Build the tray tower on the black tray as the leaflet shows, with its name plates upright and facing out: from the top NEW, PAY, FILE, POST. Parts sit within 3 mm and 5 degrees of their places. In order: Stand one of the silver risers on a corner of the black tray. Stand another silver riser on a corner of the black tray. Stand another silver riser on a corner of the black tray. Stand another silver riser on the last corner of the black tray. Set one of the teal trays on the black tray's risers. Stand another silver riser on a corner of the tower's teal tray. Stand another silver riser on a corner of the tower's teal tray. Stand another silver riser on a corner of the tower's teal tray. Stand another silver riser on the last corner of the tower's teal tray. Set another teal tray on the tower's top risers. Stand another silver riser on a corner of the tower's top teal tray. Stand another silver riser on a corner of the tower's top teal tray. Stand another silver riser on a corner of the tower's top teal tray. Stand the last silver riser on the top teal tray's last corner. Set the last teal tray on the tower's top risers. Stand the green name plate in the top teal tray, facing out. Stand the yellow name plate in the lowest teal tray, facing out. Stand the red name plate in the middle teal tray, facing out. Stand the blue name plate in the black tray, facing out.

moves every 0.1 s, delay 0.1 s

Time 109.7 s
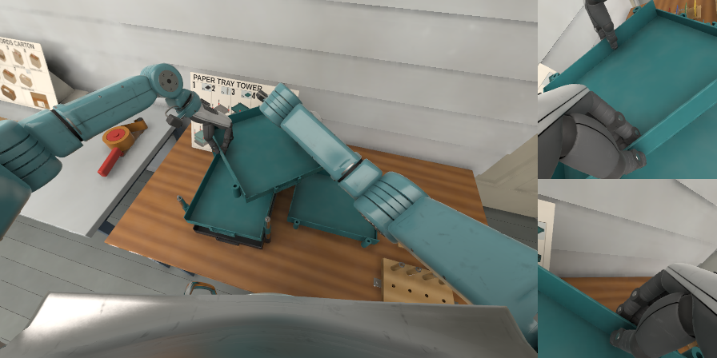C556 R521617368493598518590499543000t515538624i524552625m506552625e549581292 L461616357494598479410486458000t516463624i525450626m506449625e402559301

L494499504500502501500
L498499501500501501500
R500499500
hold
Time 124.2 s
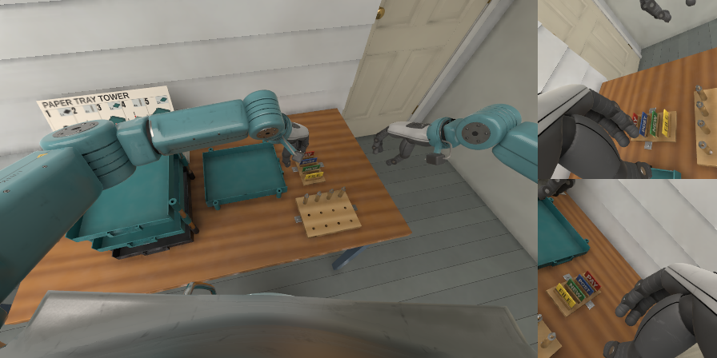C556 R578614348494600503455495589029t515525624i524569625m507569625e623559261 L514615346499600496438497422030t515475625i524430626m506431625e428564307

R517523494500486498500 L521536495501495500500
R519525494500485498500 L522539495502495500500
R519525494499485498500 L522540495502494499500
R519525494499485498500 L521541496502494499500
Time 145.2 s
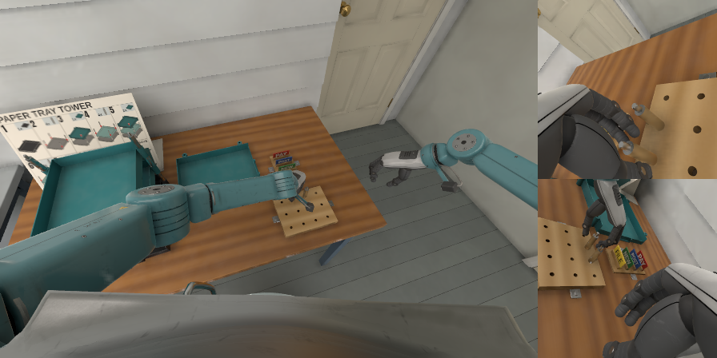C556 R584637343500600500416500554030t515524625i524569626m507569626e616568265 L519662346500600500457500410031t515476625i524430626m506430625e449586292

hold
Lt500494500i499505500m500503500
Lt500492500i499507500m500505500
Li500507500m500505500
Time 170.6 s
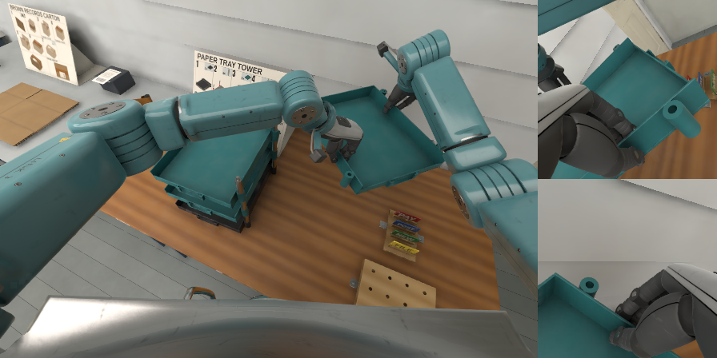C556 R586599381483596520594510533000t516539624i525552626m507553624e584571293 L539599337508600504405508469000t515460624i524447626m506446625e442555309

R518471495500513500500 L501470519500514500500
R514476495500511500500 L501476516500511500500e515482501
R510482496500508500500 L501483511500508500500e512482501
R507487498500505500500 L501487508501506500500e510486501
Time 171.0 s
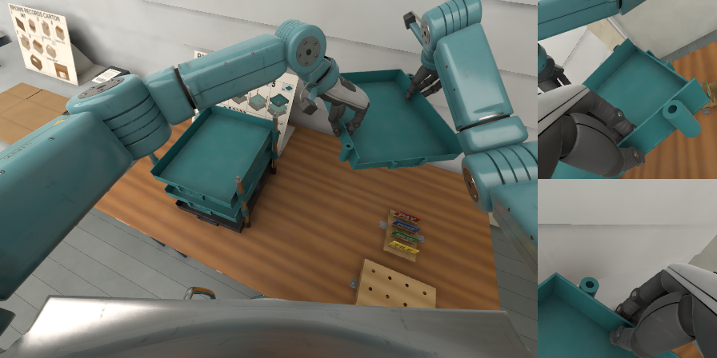C556 R595586378487596523599510513000t516540624i525553626m507553624e585564296 L539586345508600502401508489000t515460624i524447626m506446625e448548310

R503494499500503500500 L501493504e506494500
Le502498500
hold
L499500500
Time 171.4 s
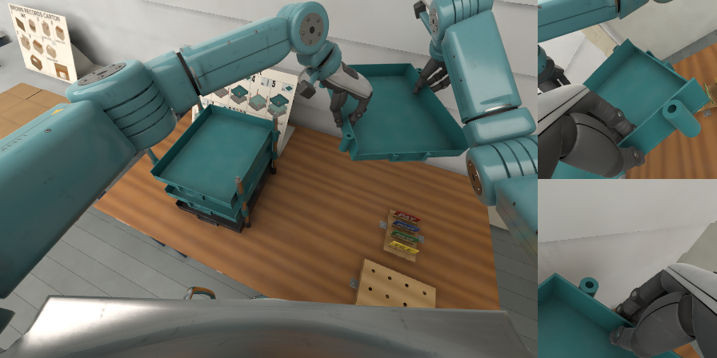C556 R597583378488596524599510508000t516540624i525553626m507553624e585562297 L540583347508600502401508495000t515460624i524447626m506447625e451544310

hold
hold
hold
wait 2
B500502499
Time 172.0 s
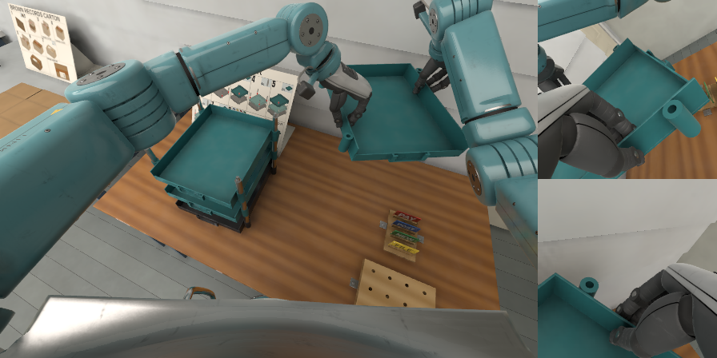C556 R597583378488596524599510508000t516540624i525553626m507553624e585562297 L539583347508600502401508494000t515460624i524447626m506446625e451544311

B500507497
R499499499 B500513495
B500520492
B500527489
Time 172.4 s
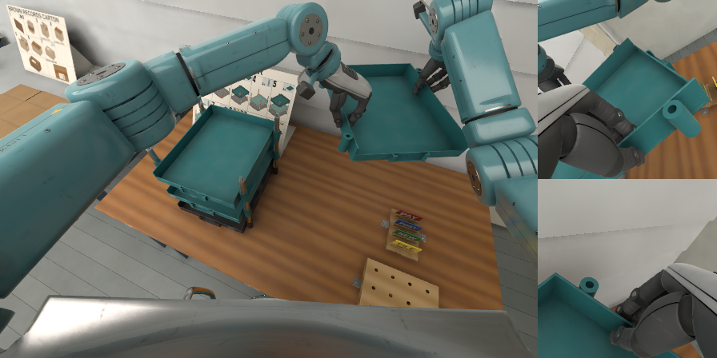C556 R597583378488596524599510508000t516540624i525553626m507553624e585562297 L539583347508600502401508494000t515460624i524447626m506447625e450544311

B500533486
B500539484
B500545482
B500550480
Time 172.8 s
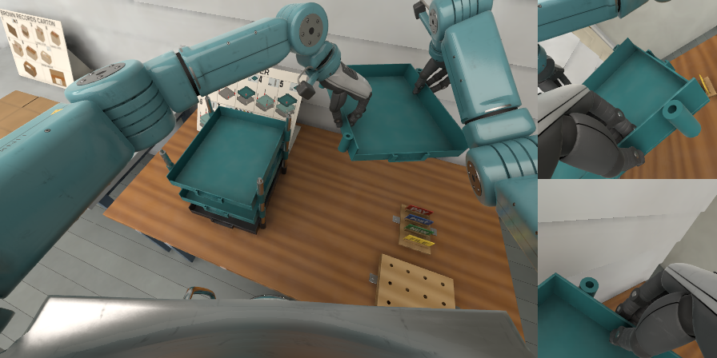C556 R597583378488596524599510508000t516540624i525553626m507553624e587562297 L539583347508600502401508494000t515460624i524447626m506447625e452544310

B500554477
B500558475
B501562474
B501565474
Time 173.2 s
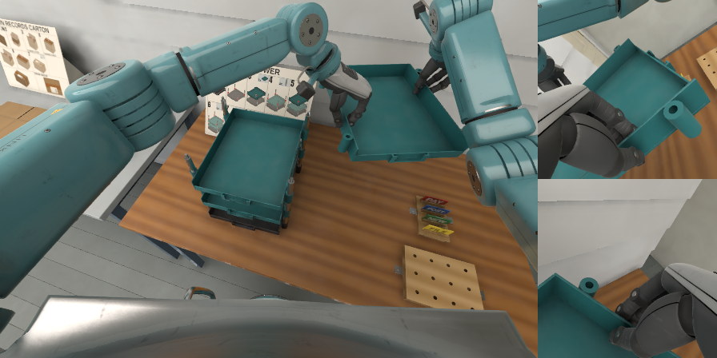C556 R596583378488596524599510508000t516540624i525553626m507553624e588562298 L539583347508600502401508494000t515460624i524447626m506447625e453544310

B501567473
B501569471
B501570471
B501570471
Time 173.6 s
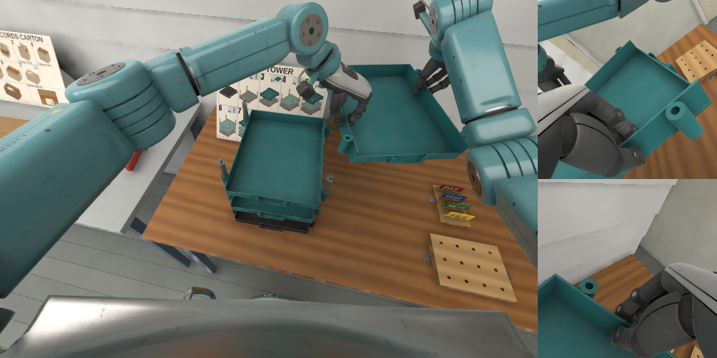C556 R597583378488596524599510508000t516540624i525553626m507553624e588562298 L539583347508600502401508494000t515460624i524447626m506447625e453544310

Lt501485494i497508496 B501570471
B501569471
B501568472
B500565473
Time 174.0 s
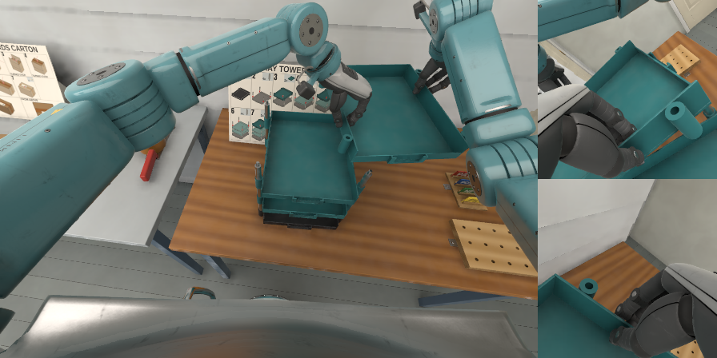C556 R597583378488596524599510508000t516540624i525553626m507553624e588562298 L539583347508600502401508494000t515460624i523447625m506447625e454544310

B500562474
L501499500 B501559476
B501555478
B500550479
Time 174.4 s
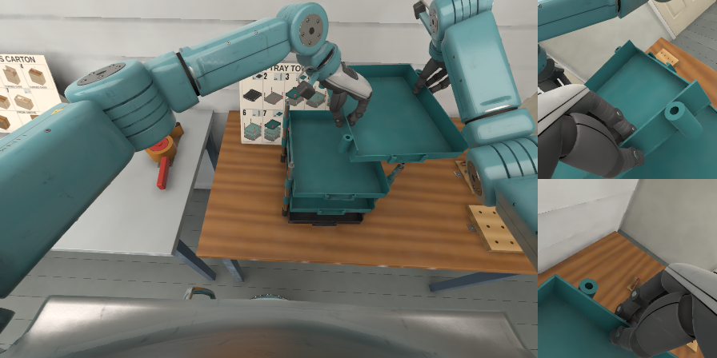C556 R597583378488596524599510508000t516540624i525553626m507553624e588562298 L540583347508600502401508494000t514460624i523447625m506447625e453544310

B500545481
B500539484
B500533486
B500527488
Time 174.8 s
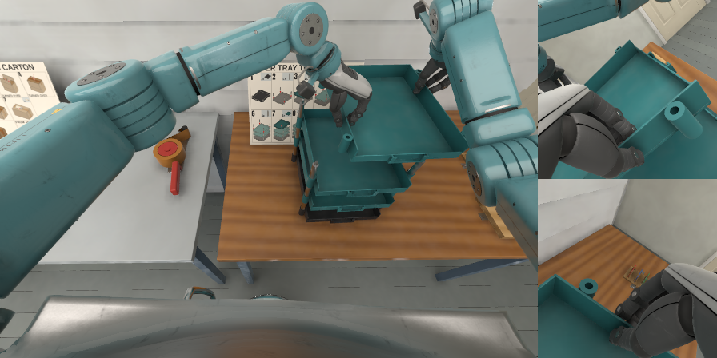C556 R597583378489596524599510508000t516540624i525553626m507553624e587562297 L540583347508600502401509494000t514460624i523447625m506447625e452544310

B500521491
B500514495
B500507497
hold
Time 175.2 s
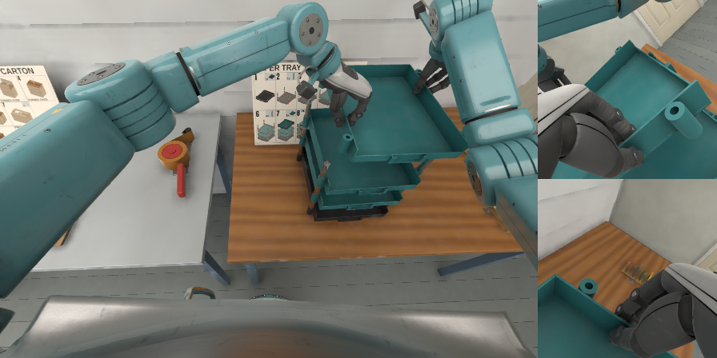C556 R597583378489596524599510508000t516540624i525553626m507553624e586562297 L540583347508600502401509494000t514460624i523447625m506447625e451544311

hold
hold
hold
hold
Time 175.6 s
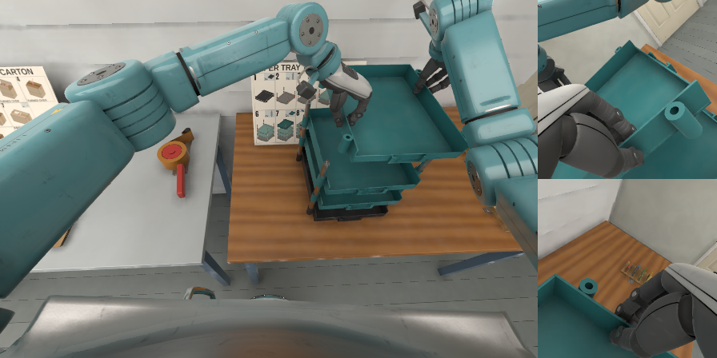C556 R597583378488596524599510508000t516540624i525553626m507553624e585562297 L539583347508600502401508494000t514460624i523447625m506447625e451544311

hold
hold
R495500499 L496500499t501485494i499507497
R490502499499499499500 L491502498499499499500
R485504500 L487505497
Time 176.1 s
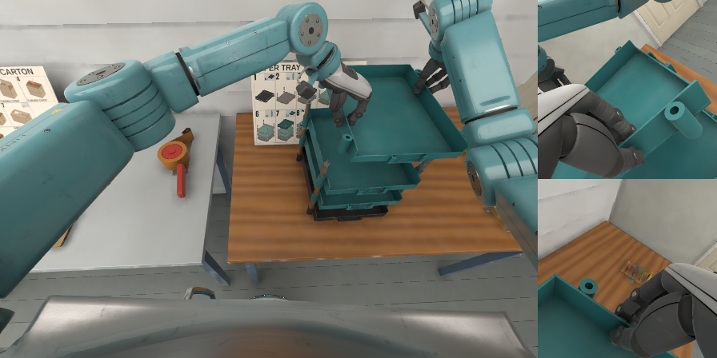C556 R596583378488596524599510508000t516540624i525553626m507553624e585562297 L539583347508600502401508494000t514460624i523447625m506447625e450544311

R484506500498499499500 L485507497498499499500
R487508499 L488509497
R492509499499499500500 L492509498
R497508499 L497508499
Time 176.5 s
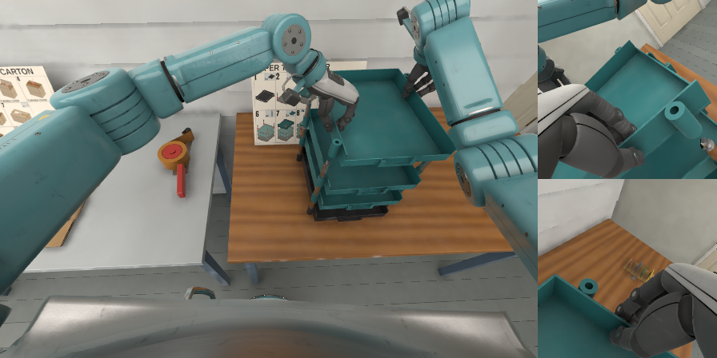C556 R590587378490597521599509509000t516540624i525553626m507553625e582564297 L533587346510600500401510493000t515460624i523447625m506447625e443548311

R499506499 L499506500
hold
Ri497489496m499496498
hold
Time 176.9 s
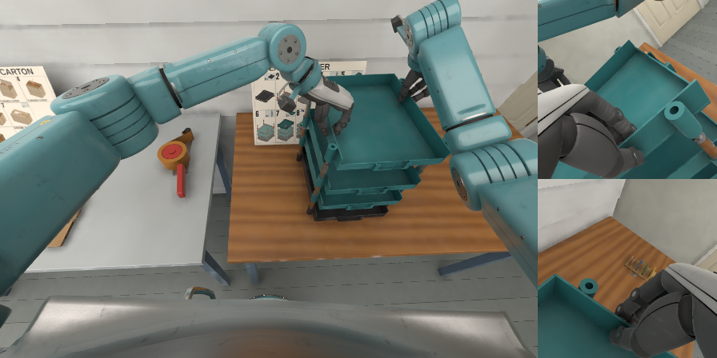C556 R589589377489597521599509510000t516540624i525553626m507553624e581565297 L532589346510600500401510493000t515460624i523447625m506447625e442549311

hold
R500500500 L500500499
R500501500 L500501499500499500500
R500502500 L500503500
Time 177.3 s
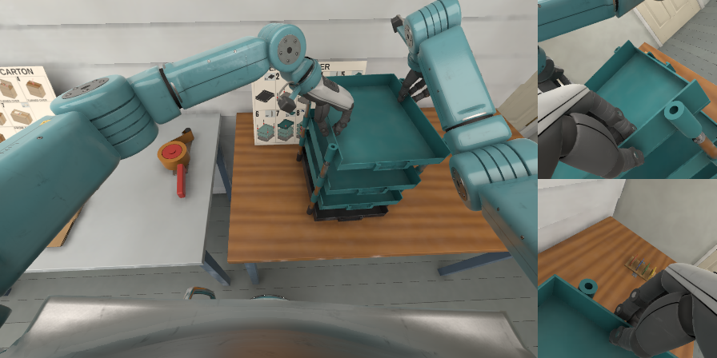C556 R589589378489597521599509510000t516539624i525552626m506553625e581565297 L533589346510600500401510493000t515460624i523447625m506447625e442549311

R500503500 L500503500
R500504500 L500504500
R500504500501499500500 L500504500
R500504500 L500504500
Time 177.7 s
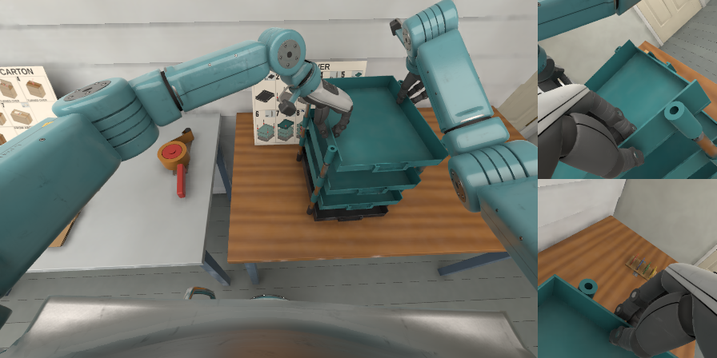C556 R589591378489597521599509510000t516539624i525552626m506553624e581566297 L533591346509600500401509492000t514460624i523447625m506446625e442550311

R500504500500500500500 L500504500
R500504500 L500505500
R500504500 L500505500
R500503500 L500503500
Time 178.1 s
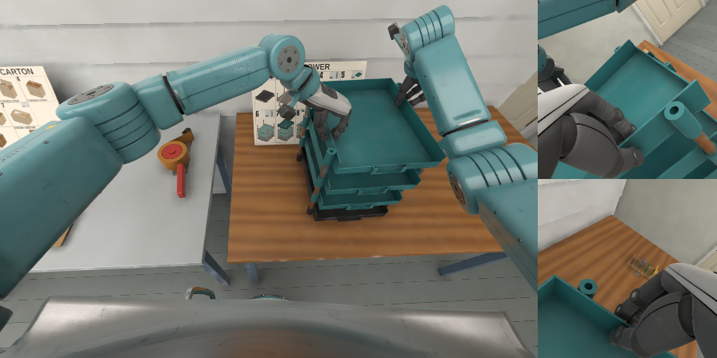C556 R589593378489597522599509510000t516539624i525552626m506553624e581567296 L533593346509600500401509492000t514460624i523447625m506446625e442551311

hold
hold
R500500499t501511496i497492497m500497499 L500500500t501489496i499506498m500505498
Rt500504499i499497499m500499500 Lt500496499i500502500m500502500
R500500500t500499500i500501500m500501500 Lt500501500i500499500m500499500
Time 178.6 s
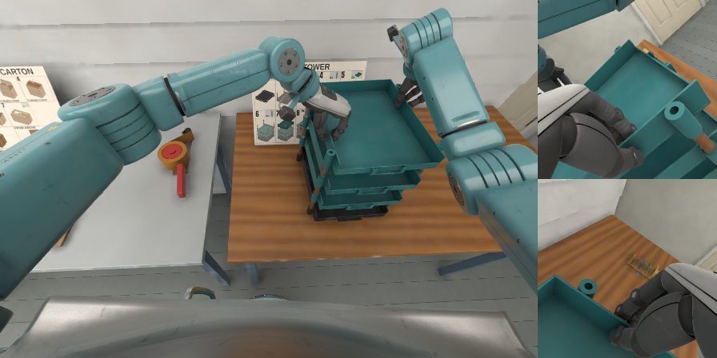C556 R589594378489597522599509510000t516539624i525552626m506553625e581568296 L533594346509600500401509492000t514460624i524446625m506446625e443552310

Rt500499500i500501500m500501500 Lt500501500i500499500
Rt500499500i500502500m500502500 Lt500501499i500498499m500498499
Rt500498500i500502500m500503500 Lt500502500i500497500m500497500
Rt500495500i501509501m500506500 Lt500506500i500494500m500494500
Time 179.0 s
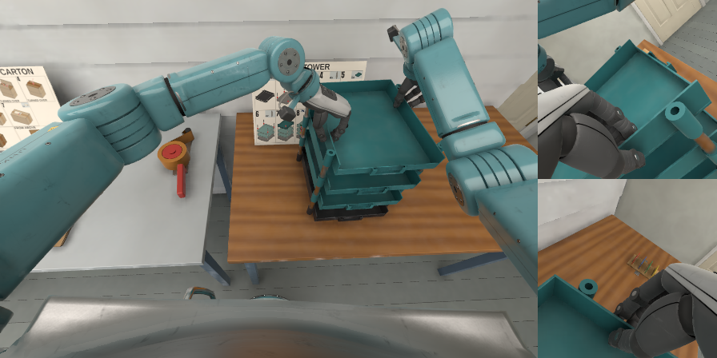C556 R589594378489597522599509510002t516537625i525554626m506555625e581567296 L533594346510600500401510492002t515462624i524445625m506445625e443552310

Rt500489500i500513499m500511500 Lt500511500i500489500m500489500
Rt500489500i499513499m500512501 Lt501512500i500489500m500489500
Ri498508499
Ri499503500m500504500
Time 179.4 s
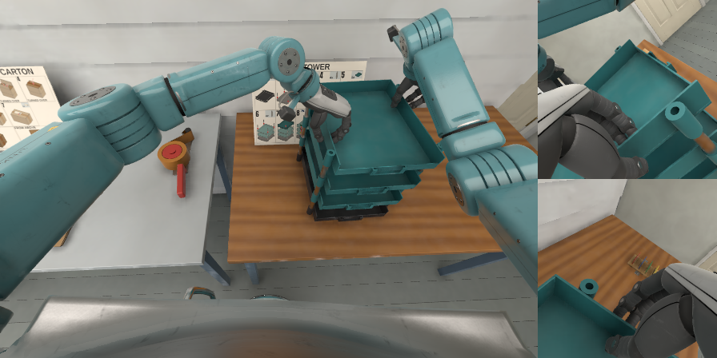C556 R589594378489597522599509510023t515528625i525566626m506565625e581568296 L533594346510600500401510492022t515472624i524434625m507434625e443552310

hold
hold
hold
R500498500 L500498500
R500487500 L500489500
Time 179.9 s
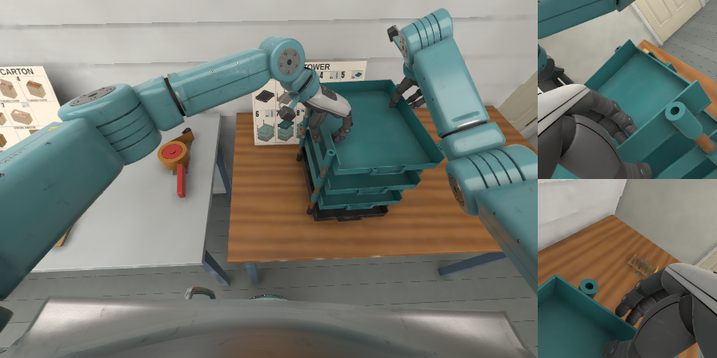C556 R589594378489597522599509510030t515525625i524569626m506569625e581568296 L533594346510600500401509492030t515476624i524431625m507431625e443552310

R499475499 L498477499
R495470498500497498500 L490469496502500500500
R489471496500493496500 L480468493505501501500e474480504
R485481495501489494500 L467479489510501501500
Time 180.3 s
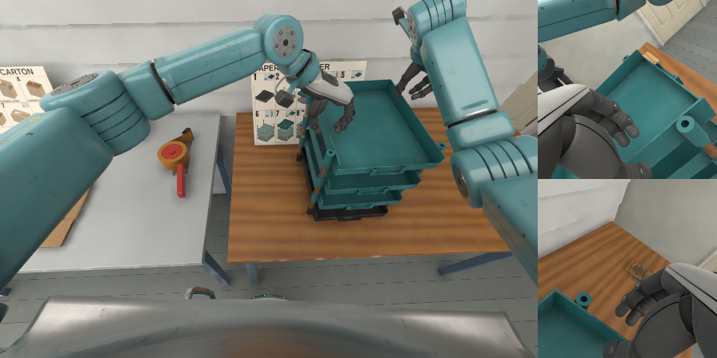C556 R588583377490597521599507513030t515525625i524569626m506569625e581564298 L530583345510600503401510492030t515476624i524431625m507431625e440548311

R484492494501485492500 L457492485513501502500
R483498494501484491500 L453499483514502502500
R483499494501483491500e509508492 L453499483514502502500
R483500493501483491500e510507492 L452500484514502502500
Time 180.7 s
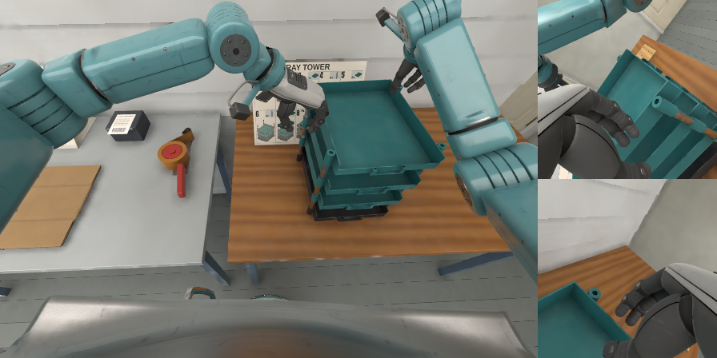C556 R581580375498598522594495534030t515525625i524569626m506569625e583567296 L512580340507597522400509496030t515476624i524431625m507431625e419544310

R484500493501484491500e509506493 L452500484514502503500
R483501494501484491500 L452501483515502503500
R483500494501484491500 L453501484514502503500
R483500493500484492500 L459500486512501502500
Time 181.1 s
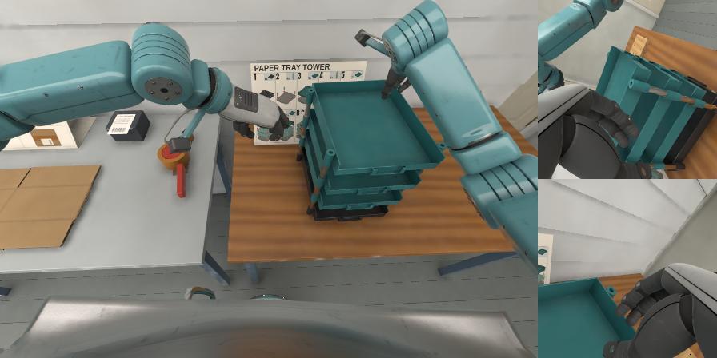C556 R574580372506597524581481556030t515525625i524569626m506569625e587569292 L491579333506590543400506500030t515476624i524431625m507431625e397544301

R484500494500484492500 L467500489510501502500
R484500494501483491500 L476501492507501502500
R484500494501483491500 L484501495505501501500
R483500493501484491500 L492500498
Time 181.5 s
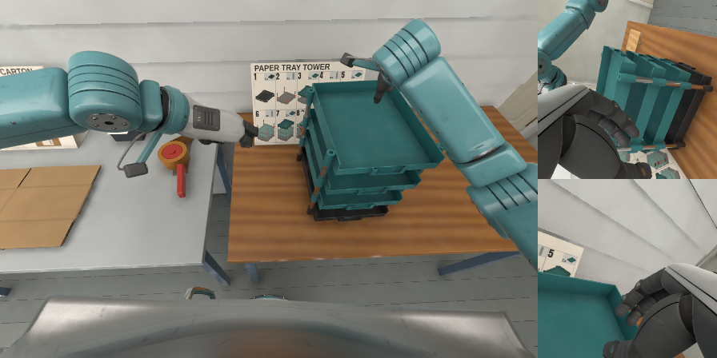C556 R567579370513595527561471574030t515525625i524569626m506569625e590571289 L477579329504583555400504502030t515476624i524431625m507431625e383544290

R483500493501484492500
R484500494501484492500
R484501494501484491500
R484500493501484491500e510497495
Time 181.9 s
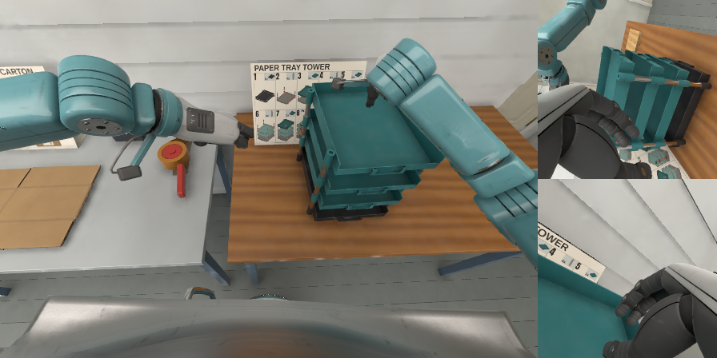C556 R560579367518593532537463585030t515525625i524569626m506569625e593572287 L476579329505582556400504503030t515476624i524431625m507431625e380544288

R483500493501483491500
R484500493501483491500
R484500493500484492500
R484500493500484492500
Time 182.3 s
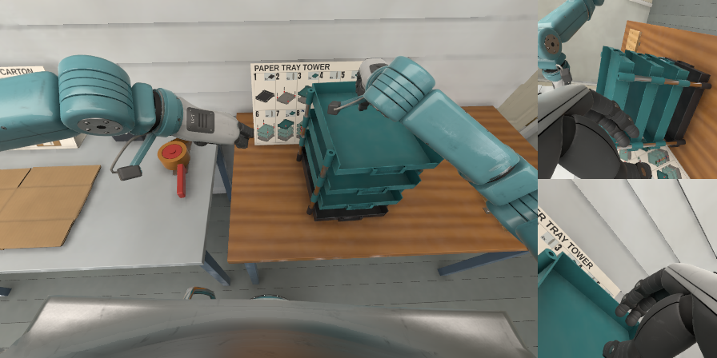C556 R553579364522589539509458590030t515525625i524569626m506569625e597571285 L476579329504582556400504503030t515476624i524431625m507431625e381544288

R484500493501483491500
R484500493501483491500
R484500494501484491500
R484500494501484492500
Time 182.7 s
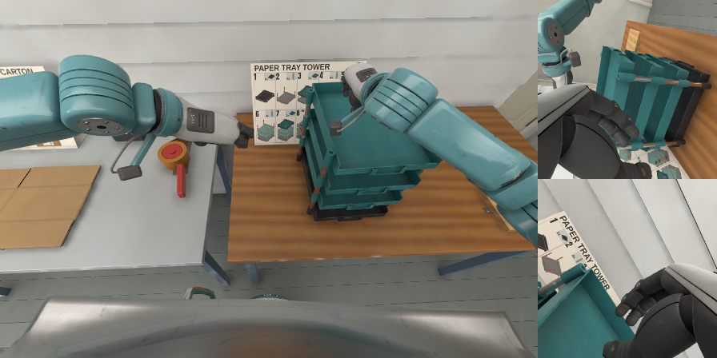C556 R546579361524586545481458589030t515525625i524569626m506569625e600570284 L476579329504583556400504503030t515476624i524431625m507431625e381544288

R484500493501484492500
R484500493501484491500
R484500493501483491500e506491500
R484500493501483491500e507490500
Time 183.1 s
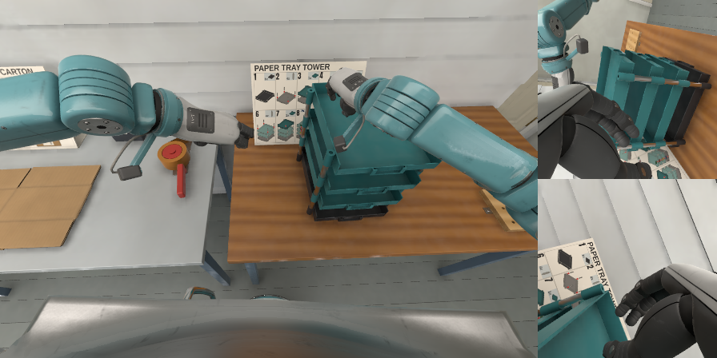C556 R539579359523582553455461580030t515525625i524569626m506569625e602568283 L476579329504583556400504503030t515476624i524431625m507431625e381544288

R485500494501484492500
R487500494500486493500
R489500495500489494500
R492500497501492496500
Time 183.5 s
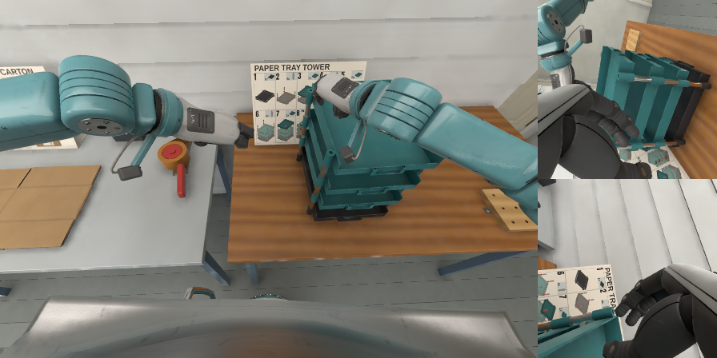C556 R532579356521579558434467568030t515525625i524569626m506569625e604565283 L476579329504583556400504503030t515476624i524431625m507431625e381544288

R495500498501494497500
R498500499
hold
R500500500
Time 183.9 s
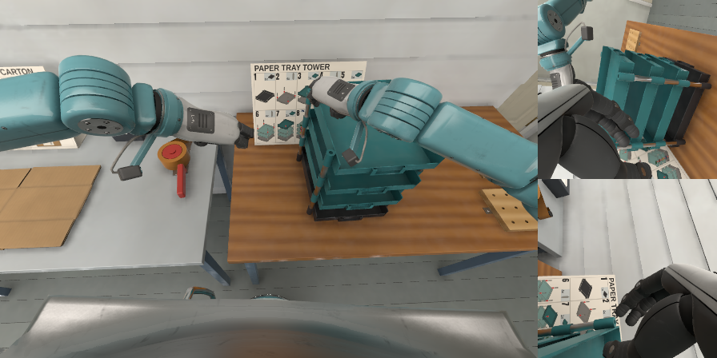C556 R530579356519577560428469562030t515525625i524569626m506569625e604564284 L476579329504583556400504503030t515476624i524431625m507431625e381544288

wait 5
R501500500
hold
hold
hold
B500498500
B500495500
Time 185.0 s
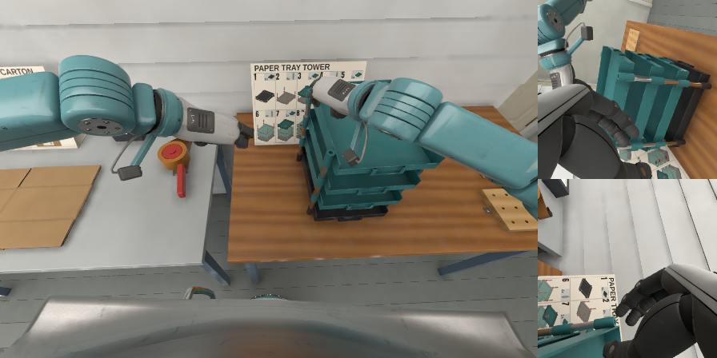C556 R531579356519577560428469563030t515525625i524569626m506569625e604564283 L476579329504583556400504503030t515476624i524431625m507431625e381544288

B501490501
B502483501
B502477501
B502473501
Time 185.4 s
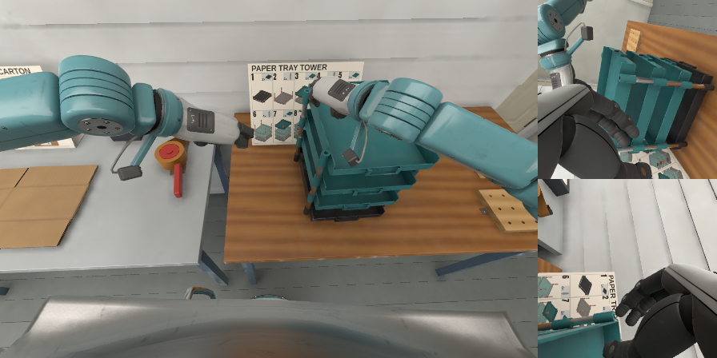C556 R531579356520577560428469563030t515525625i524569626m506569625e605564284 L476579329505582556400504503030t515476624i524431625m507431625e381544288

B503468502
B504463502
B504458502
B504453502
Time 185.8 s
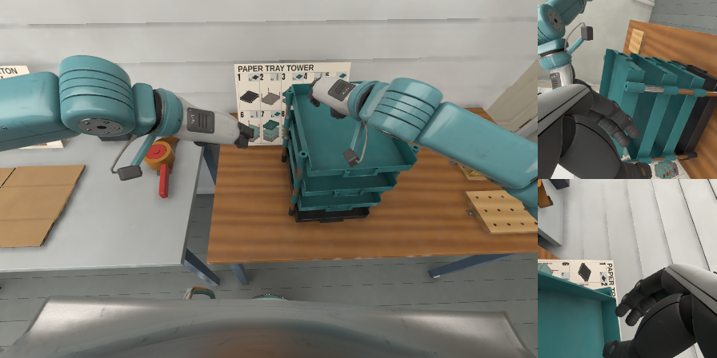C556 R531579356519577560428469563030t515525625i524569626m506569625e605564284 L476579329505582556400504503030t515476624i524431625m507431625e381544288

B504449503
B505446503
B505443503
B505439503
